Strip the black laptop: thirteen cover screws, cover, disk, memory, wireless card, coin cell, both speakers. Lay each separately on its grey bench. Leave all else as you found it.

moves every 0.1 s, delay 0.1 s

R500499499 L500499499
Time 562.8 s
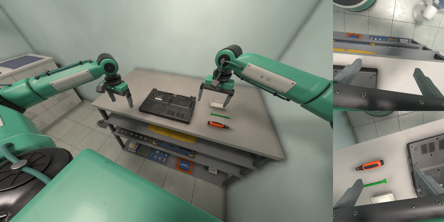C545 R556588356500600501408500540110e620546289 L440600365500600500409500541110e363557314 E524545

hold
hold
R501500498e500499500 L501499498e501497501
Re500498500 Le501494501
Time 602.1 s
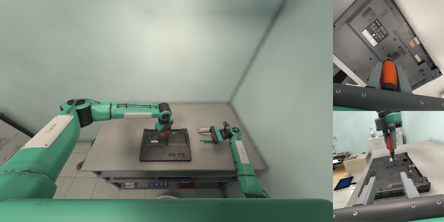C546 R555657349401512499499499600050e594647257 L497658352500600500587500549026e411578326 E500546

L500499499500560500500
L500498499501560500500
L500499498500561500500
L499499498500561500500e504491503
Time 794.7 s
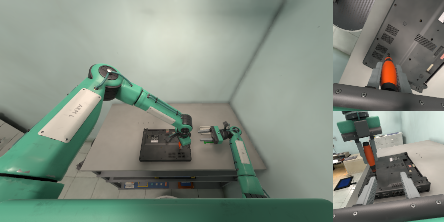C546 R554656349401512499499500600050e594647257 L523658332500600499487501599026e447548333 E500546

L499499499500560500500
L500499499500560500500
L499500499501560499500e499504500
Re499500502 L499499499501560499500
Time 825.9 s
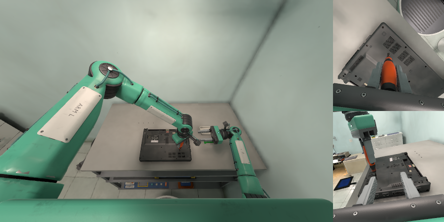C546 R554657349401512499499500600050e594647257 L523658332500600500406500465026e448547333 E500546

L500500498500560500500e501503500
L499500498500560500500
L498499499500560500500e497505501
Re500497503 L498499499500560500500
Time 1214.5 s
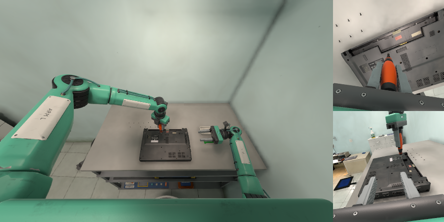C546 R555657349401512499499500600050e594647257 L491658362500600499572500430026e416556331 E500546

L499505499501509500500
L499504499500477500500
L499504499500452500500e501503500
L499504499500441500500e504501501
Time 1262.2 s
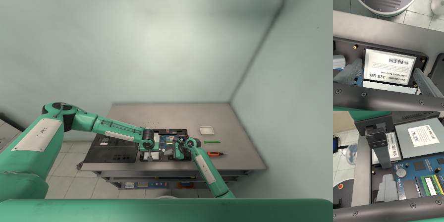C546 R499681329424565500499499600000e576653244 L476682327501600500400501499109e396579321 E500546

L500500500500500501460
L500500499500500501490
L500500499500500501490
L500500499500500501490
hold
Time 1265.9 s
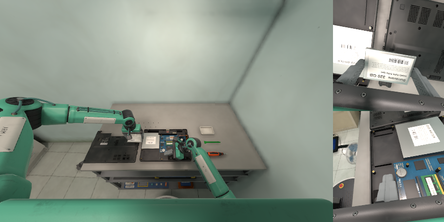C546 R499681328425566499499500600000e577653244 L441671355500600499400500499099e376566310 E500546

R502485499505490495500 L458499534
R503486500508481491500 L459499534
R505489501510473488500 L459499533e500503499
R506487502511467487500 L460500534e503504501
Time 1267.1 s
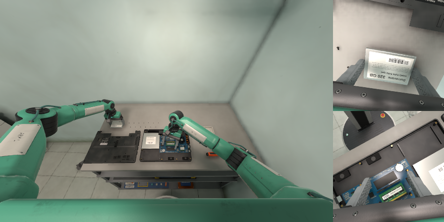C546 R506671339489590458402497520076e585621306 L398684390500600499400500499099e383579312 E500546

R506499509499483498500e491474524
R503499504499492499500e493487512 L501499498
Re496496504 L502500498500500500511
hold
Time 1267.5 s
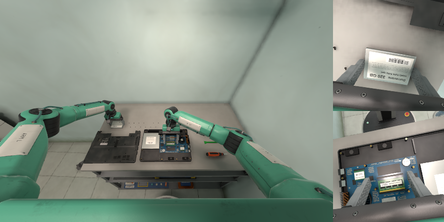C546 R508671344501589455400500498076e583614313 L399685390500600500400500499099e383579312 E500546

hold
hold
hold
hold
L501498499
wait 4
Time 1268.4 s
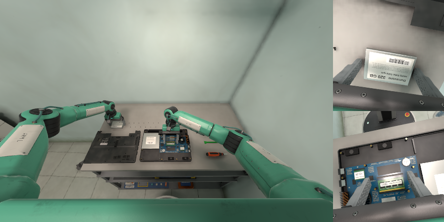C546 R508671344501589455400500499076e583614313 L399685390500600500400500499110e384579312 E500546

L501498499
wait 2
L501493498
L503488497500499500500
L509482493500496498500
L517479488499491495500
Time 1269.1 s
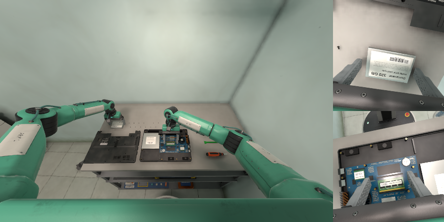C546 R508671343501589455400500499076e583614313 L400681389501600499400501496110e381577311 E500546

L527479481499485492500
L537482474498480489460e483490489
L543483471497477487460e483491487
L544485470496476487460e485495487
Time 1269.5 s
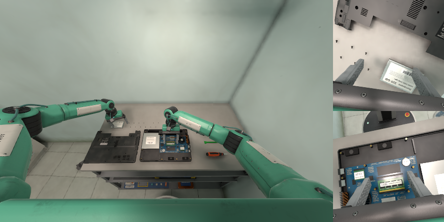C546 R508671344501589455400500499076e583614313 L414673379516599499406515469080e373571306 E500546

L547490468494476486460e490499491
L549495467493476486460
L550498466492477487460
L550500466491477487472
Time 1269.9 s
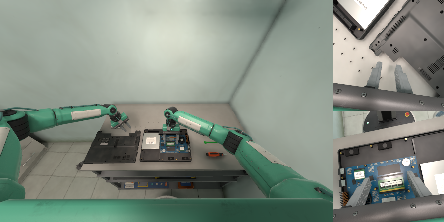C546 R508671344501589455400500499076e583614313 L435671366535594500427527437006e368571301 E500546

L550501466490478486500
L550502465489478486500e501511498
L549502466488479487500e503511500
L550501466487480487500e505514501
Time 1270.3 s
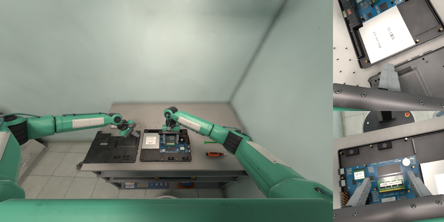C546 R508671344501589455400500499076e583614313 L456672352553585500458526413000e367575299 E500546

L550500465486480486500e506516501
L549500465485481486500e507517501
L546501467485483487500e509517503
L542500470486485489500e511517504
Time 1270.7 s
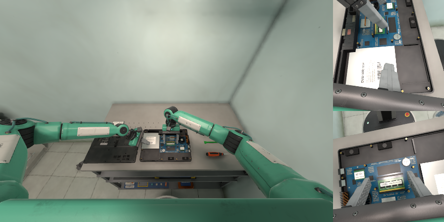C546 R508671344501589455400500499076e583614313 L477672338569572500488511401000e370581300 E500546

L531500478489488492500e508514502
L520499486493492494500e506510501
L510499492e503506500
hold
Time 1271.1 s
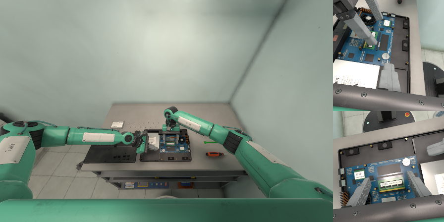C546 R508671344501589455400500499076e583614313 L486673331575566501501500400000e373585301 E500546

hold
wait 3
L501500500
hold
hold
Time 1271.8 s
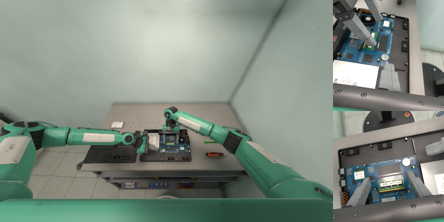C546 R508671344501589455400500499076e583614313 L486673331575566501501500400000e373585301 E500546

hold
R501504499 L501502498
R501509499 L501506498
R500514499 L501512499
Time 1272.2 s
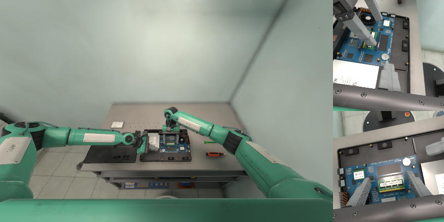C546 R508673344501589455400500499076e582614313 L486674331575566501501500400000e373587301 E500546

R500516499 L501516499
R501515499 L501516498
R501512499 L501513499
R500508498 L500510499
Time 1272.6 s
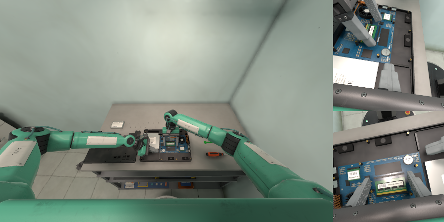C546 R508680344501589455400500499076e581616312 L486681331575566501501500400000e374592299 E500546

R500504498 L500507499
R501502499 L500507499
L500508498
hold
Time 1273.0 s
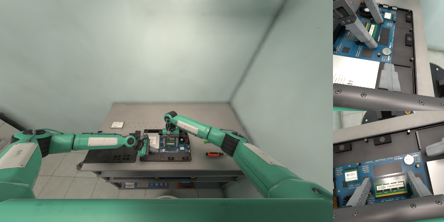C546 R508681344501589455400500499076e580616312 L487682332576565501501501400000e374594299 E500546

R501500500500500500460
R501500500500500500460
R501500500501500500460
R501500500501500500490 L499508498
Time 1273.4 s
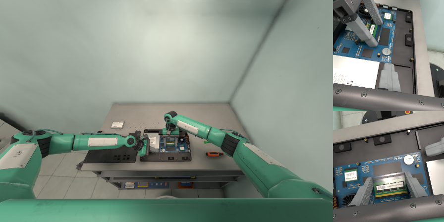C546 R508681344500589455400500499066e580616312 L487681332576564501501501400000e374594298 E500546

R501500500500500500490
R501500500500500500490
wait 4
R501499500
R501498500 L499509498
R501496500
R501494500 L499510497
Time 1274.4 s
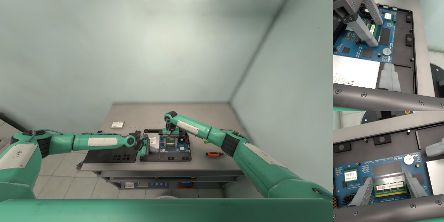C546 R508681344500589455400500499066e581616312 L487681332577564501501501400000e374595298 E500546

R501491500 L499511497
R501488500 L499512496
R501484500
R501479501
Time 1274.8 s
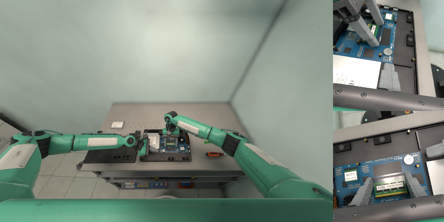C546 R508678344500590456400499499066e582616312 L487681332577564501501501400000e374595297 E500546

R501483500 L500511496
R500485500 L499510498
R500487501 L499507499
R501491500 L499505498
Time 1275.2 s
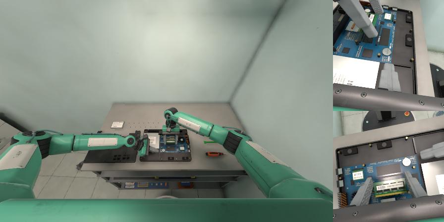C546 R508672344500590456400500499066e583613314 L486681332577564501501501400000e374595298 E500546

L499504497
R500498499 L500503497
L500502498
hold
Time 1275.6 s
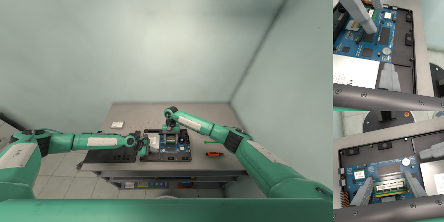C546 R508670344500589455400500499066e583613314 L486681331576565501501500400000e374594299 E500546

hold
hold
R504500504501504500500 L500497498
R509500510502509499500 L502491498
R516500520504517498500 L510479498
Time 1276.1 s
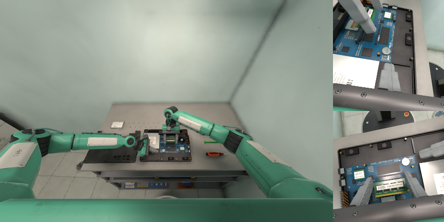C546 R509671345499590456400500503066e585613314 L486681331575566501501500400000e374592299 E500546

R521500528505524498500e515500496 L519472496e511473523
R526500534506529498500e517501495 L532474494e525468535
R527500536506531498500 L544483492e545465546
R527499538505531499500 L550495491
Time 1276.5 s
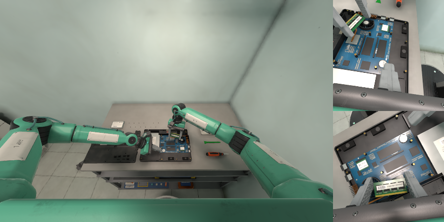C546 R518671358487593465408502539066e592612312 L496671330575566501501500400000e385577314 E500546

R526500537503531500500 L549505491e578466547
R526499537502531502500 L538507492e561484528
R527499536502532502500 L524506493
R524501535501532503500 L511501496
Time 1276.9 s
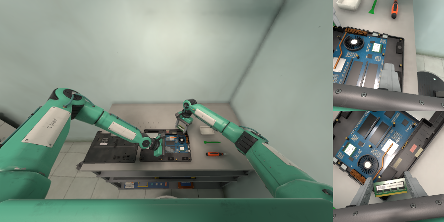C546 R528671375472593478436499576066e597611309 L513672326575566501501500400000e410566328 E500546

R522506534500531503500 L503500497
R520514530499531504500
R516522525498529505500
R511524517498523505500
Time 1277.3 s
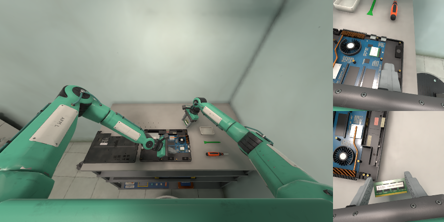C546 R538675389460591493477498597066e598613308 L515673326575566501501500400000e413566329 E500546

R507521510499516504500
R503515504500509502500
R500509501
R499504500
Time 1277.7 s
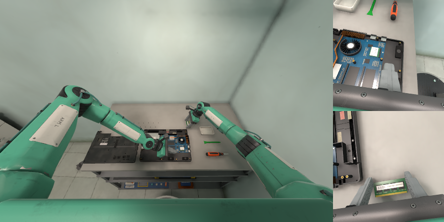C546 R541683394454589500498499600066e596616307 L515673326575566501501500400000e412566329 E500546

R499502499
hold
R499500498500500500514
hold
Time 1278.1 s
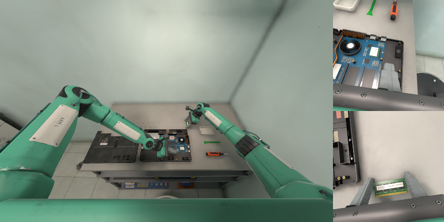C546 R541684394455589500498499600067e596616307 L515673326575566501501500400000e412567329 E500546

hold
hold
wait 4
R499497499
R499492499500499500500
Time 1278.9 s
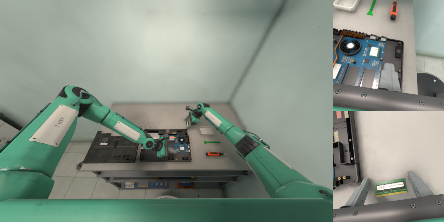C546 R541684394455589500498500600080e596616307 L515673326575566501501500400000e412567329 E500546

R499484496502495498500
R498477490505489496500
R496473482509480494500e514496496
R495473475512472492500e517496494
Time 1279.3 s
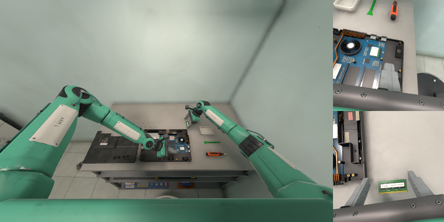C546 R540676390460592499481492598080e601614305 L515673326575566501501500400000e412566329 E500546

R493480466512467490500
R490488458512465489460
R487496451510464489460
R486501446508463489466
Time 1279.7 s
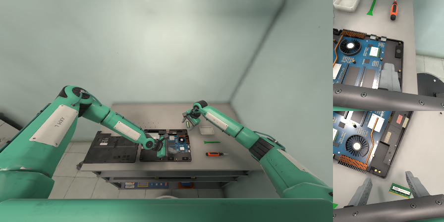C546 R536670373475597500434483573050e611612302 L515673326575566501501500400000e412567329 E500546

R486502445507463489500
R487502445506462489500
R487502447504463489500
R488502451502466490500e497501502
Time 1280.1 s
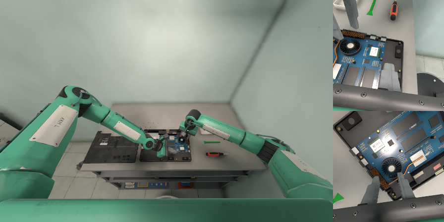C546 R531671350492600501404492525037e614611300 L515673327575566501501500400000e412567329 E500546

R490501464501475493500
R493501476500484495500
R497500489500492497500
hold
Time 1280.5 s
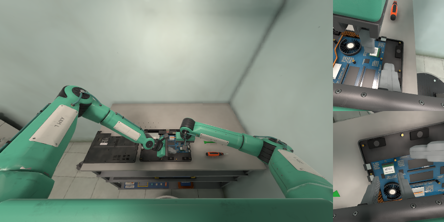C546 R528672339500600501400500498037e613611301 L515673327575566501501500400000e412567329 E500546

R500499499
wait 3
R499500499
hold
R499499499
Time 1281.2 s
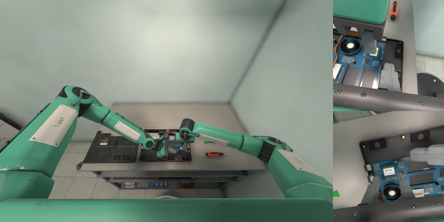C546 R528672339500600501400500499037e613611301 L515673327575566501501500400000e412567329 E500546

R499499499
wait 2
R500503499 L500502498
R500508499 L500506498
R500514499 L500512498
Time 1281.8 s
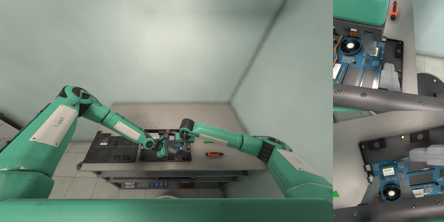C546 R528673339500600501400500499037e613612301 L515674326575566501501500400000e412568329 E500546

R499517499 L500516499
R499516499 L499516498
R500511498 L499513499
R500507499 L500509499
